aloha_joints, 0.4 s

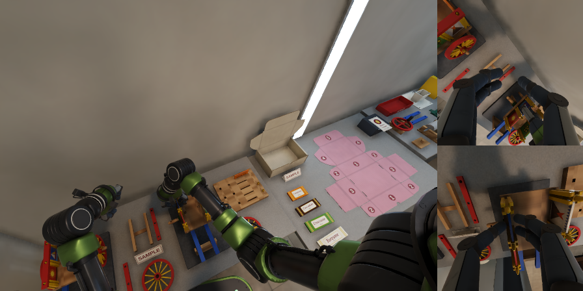R joints -34 15 86 33 -87 114, 465 101 986, 2 -8 -100, 22 -97 8, 12, tips 0 -15 145, 12 14 147, -12 14 146. L joints 20 -16 138 29 -75 130, 443 299 1121, 32 14 -94, 84 -50 22, 26, tips 0 22 145, 12 -20 146, -12 -21 146. Torso joints 794. Base. Head -10 51. Camera 107 -12 1793, 61 -11 -78, -17 -98 0
[0.341, -0.278, 2.412, 0.504, -1.307, 2.273, 0.20, 0.000, 0.022, 0.145, 0.012, -0.020, 0.146, -0.012, -0.021, 0.146, -0.600, 0.267, 1.504, 0.569, -1.525, 1.989, 0.10, 0.000, -0.015, 0.145, 0.012, 0.014, 0.147, -0.012, 0.014, 0.146, 0.794, 0.000, 0.000, 0.000, -0.174, 0.897]

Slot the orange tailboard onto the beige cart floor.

[0.341, -0.278, 2.412, 0.504, -1.307, 2.273, 0.20, 0.000, 0.022, 0.145, 0.012, -0.021, 0.146, -0.012, -0.020, 0.146, -0.598, 0.273, 1.553, 0.566, -1.567, 2.028, 0.10, 0.000, -0.015, 0.145, 0.012, 0.014, 0.147, -0.012, 0.015, 0.146, 0.794, 0.000, 0.000, 0.000, -0.174, 0.897]
